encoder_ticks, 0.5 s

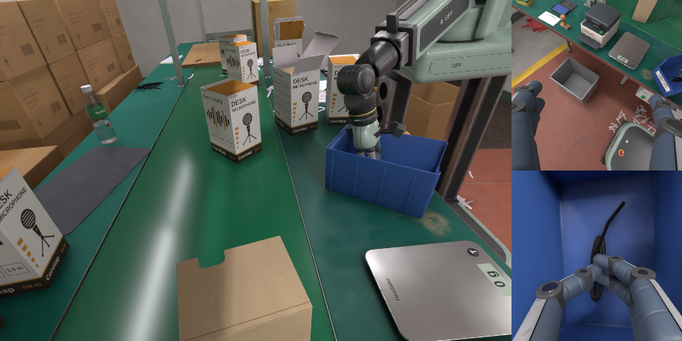R joints 57 70 10 13 -83 -23, 286 -436 792, 7 30 -95, 80 -59 -13, 0, tips 0 -1 143, 12 4 147, -12 4 146. L joints -6 104 9 33 -78 40, 549 -16 1102, 35 -58 -74, -84 -54 2, 126, tips 0 75 145, 12 -74 147, -12 -74 147. Torso joints 665. Camera 848 -739 1210, -83 0 -56, 5 100 -8
2697,2840,10,2194,1109,1790,0,0,-1,143,12,4,147,-12,4,146,1978,3237,9,2428,1165,2498,126,0,75,145,12,-74,147,-12,-74,147,665

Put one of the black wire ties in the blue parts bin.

2697,2841,10,2194,1108,1790,20,0,-19,146,12,18,146,-12,18,147,1978,3237,9,2428,1165,2498,126,0,75,145,12,-74,147,-12,-74,147,665
